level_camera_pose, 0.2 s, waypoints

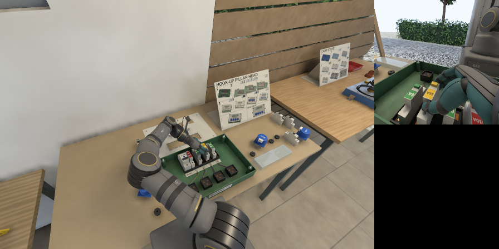R 86 638 480, 65 73 21, 43 -13 -90, 40, tips 13 11 105, 18 64 105, 3 63 105. Base. Camera 731, 0 70 71, 100 0 0
R522659370565573521543487410040t500500500i500500500m500500500 B500500500

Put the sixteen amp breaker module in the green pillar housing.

R521660370565573521543488410025t502524495i499486497m500492498
